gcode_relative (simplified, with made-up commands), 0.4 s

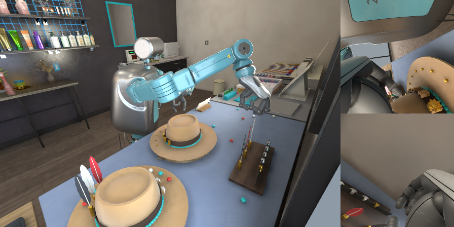R 591 -476 1055, -16 9 -98, 67 -72 -17, 7, tips 18 31 107, 18 63 108, 6 43 74. L 325 -162 932, 13 -74 -66, 98 21 -4, 21, tips 15 -22 124, 15 -72 125, 7 -43 74. Base. Camera 339 -1007 1320, -8 90 -44, 100 6 -6

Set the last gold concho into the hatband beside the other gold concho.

T1 G91 G1 X2.2 Y-4.1 Z1.3 A-0.2 B0.2 C-1.3 S7.3
T2 G91 G1 X0.0 Y0.0 Z0.0 A0.0 B0.0 C0.0 S20.9
